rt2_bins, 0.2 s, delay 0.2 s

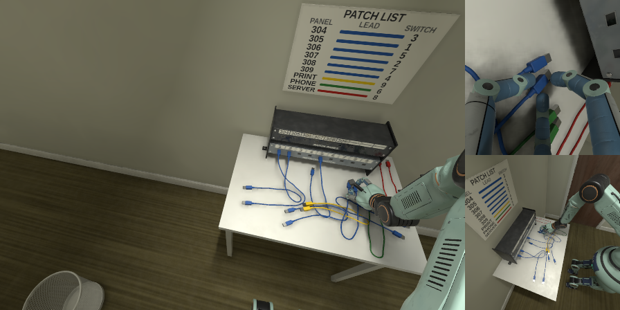R 550 -191 20, 71 1 -70, 36 -86 36, 23, tips 0 -19 146, 18 10 147, -18 10 146. Base. Camera 46 226 758, 61 13 -78, 21 -98 0

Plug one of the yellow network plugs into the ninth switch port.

0 128 128 127 128 128 128 226 128 133 128 124 126 128 131 127 128 128 128 128
